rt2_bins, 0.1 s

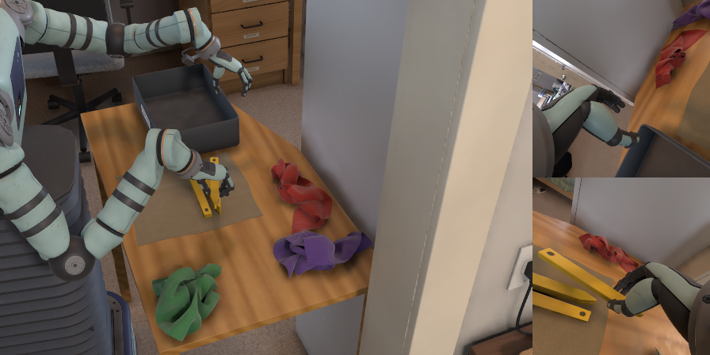R 491 -167 896, 3 24 -97, 99 -12 1, 15, tips 14 25 104, 18 53 106, 4 53 105. L 579 122 974, 0 0 -100, -98 21 0, 50, tips 12 -8 104, 18 -71 105, 3 -71 105. Base. Camera 367 -1332 1877, 16 76 -63, 98 -20 0

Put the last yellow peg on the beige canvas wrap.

0 126 136 125 128 129 135 254 128 128 128 128 128 128 128 128 128 128 128 128 128 128 128 96 128 128 128 128 128 128 128 128 128 128 128 128
